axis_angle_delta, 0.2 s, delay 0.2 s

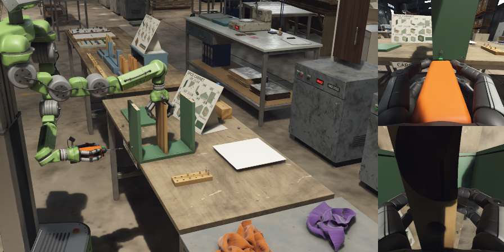R 656 39 191, 2 1 -100, -95 -32 -3, 55, tips 18 -35 135, 18 35 136, -18 36 135, -18 -36 135. L 339 -47 49, 95 32 -7, 32 -95 0, 35, tips 20 24 145, 18 -26 146, -18 -25 146, -18 26 146. Base. Camera 653 -1991 988, 7 92 -39, 100 -7 0

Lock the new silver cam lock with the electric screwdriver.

right position: -0.4 -0.2 -2.4; rotation: -0.47 0.88 0.03 1.4; gripper: 5.5; thumb: 0.0 0.0 0.0; index: 0.0 0.0 0.0; middle: 0.0 0.0 0.0; ring: 0.0 0.0 0.0
left position: 3.5 0.9 -0.3; gripper: 2.0; thumb: -0.2 -3.1 -1.5; index: -0.1 4.4 -2.3; middle: -0.1 4.3 -2.3; ring: -0.1 -4.3 -2.2
base: 0.0 0.0 0.0
